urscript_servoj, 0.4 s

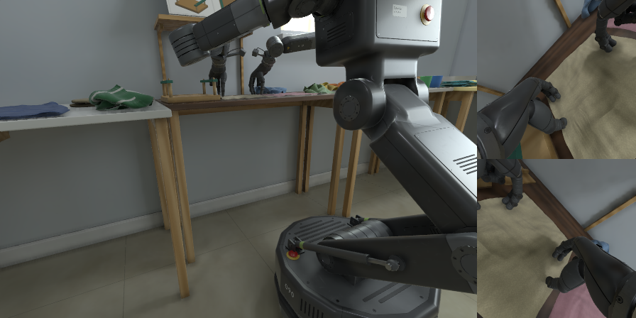R joints 96 11 -96 81 -125 65 -113, 603 45 805, 0 0 -100, 98 22 0, 44, tips 15 17 125, 24 76 126, 6 76 125, -10 40 66, -21 39 59. L joints 72 47 -61 94 54 -67 31, 608 236 805, 0 0 -100, -98 20 0, 44, tips 15 -17 125, 24 -76 126, 6 -76 125, -10 -40 66, -21 -39 59. Torso joints 187. Base. Camera -452 625 848, 87 -38 -32, -41 -91 -3
servoj([1.6793, 0.1973, -1.6800, 1.4094, -2.1903, 1.1356, -1.9741]) # right
rq_move(138) # right
set_thumb([0.015, 0.017, 0.125]) # right
set_index([0.024, 0.076, 0.126]) # right
set_middle([0.006, 0.076, 0.125]) # right
set_ring([-0.010, 0.040, 0.066]) # right
set_little([-0.021, 0.039, 0.059]) # right
servoj([1.2506, 0.8236, -1.0588, 1.6465, 0.9346, -1.1771, 0.5488]) # left
rq_move(139) # left
set_thumb([0.015, -0.017, 0.125]) # left
set_index([0.024, -0.076, 0.126]) # left
set_middle([0.006, -0.076, 0.125]) # left
set_ring([-0.010, -0.040, 0.066]) # left
set_little([-0.021, -0.039, 0.059]) # left
set_torso([0.187])
set_base([0.000, 0.000, 0.0000])

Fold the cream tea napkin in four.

servoj([1.6751, 0.1956, -1.6825, 1.4043, -2.1943, 1.1308, -1.9745]) # right
rq_move(137) # right
set_ring([-0.010, 0.040, 0.065]) # right
set_little([-0.022, 0.039, 0.059]) # right
servoj([1.2485, 0.8190, -1.0599, 1.6370, 0.9375, -1.1754, 0.5437]) # left
rq_move(140) # left
set_base([0.000, 0.000, -0.0001])
